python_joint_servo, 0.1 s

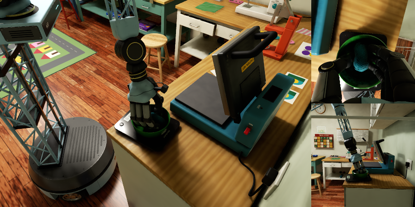R joints 25 48 -16 117 124 7 -27, 562 -428 59, 22 -28 -94, -65 -76 8, 38, tips 0 -35 176, 30 22 178, 0 27 178, -30 23 178. Torso joints 697. Camera 504 -961 668, 9 71 -70, 99 -14 -1
arm.servo_j([0.430, 0.840, -0.287, 2.040, 2.156, 0.119, -0.466])
arm.gripper.move(0.038)
arm.move_thumb(0.000, -0.035, 0.176)
arm.move_index(0.030, 0.022, 0.178)
arm.move_middle(0.000, 0.027, 0.178)
arm.move_ring(-0.030, 0.023, 0.178)
torso.move(0.697)

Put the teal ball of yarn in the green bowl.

arm.servo_j([0.433, 0.840, -0.284, 2.039, 2.154, 0.116, -0.465])
arm.gripper.move(0.023)
arm.move_thumb(0.000, -0.033, 0.175)
arm.move_index(0.030, 0.025, 0.178)
arm.move_ring(-0.030, 0.026, 0.178)
